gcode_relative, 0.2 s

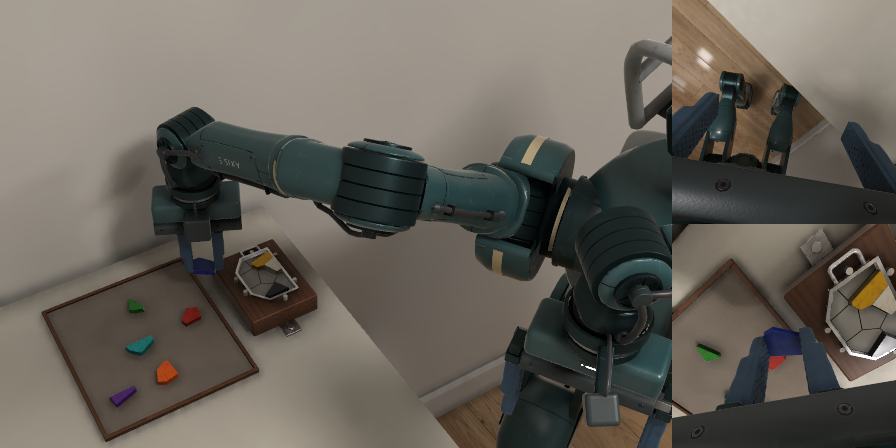R 222 -591 67, 0 0 -100, -54 84 0, 28. L 412 -59 275, 0 0 -100, 0 -100 0, 110. Base. Camera 956 -29 984, -66 -32 -68, -45 89 0

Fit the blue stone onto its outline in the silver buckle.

T1 G91 G1 X-11.5 Y25.3 Z-0.2 A-0.3 B-0.1 C-18.8 S24.2
